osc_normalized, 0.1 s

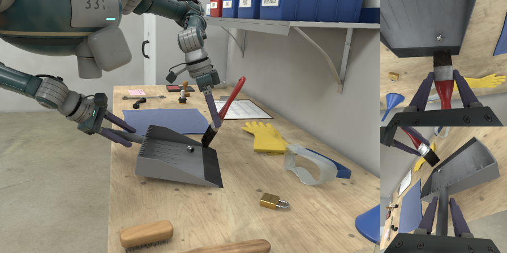R 90 124 83, 31 74 -60, 25 -67 -70, 30. L 255 302 120, 27 20 -94, -60 80 0, 50. Camera 680 -494 399, -51 80 -32, 84 55 3

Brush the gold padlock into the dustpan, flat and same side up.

[0.035, -0.097, 0.005, 0.000, 0.000, 0.000, 1.00, 0.157, -0.048, 0.012, 0.044, -0.051, 0.028, -0.02]
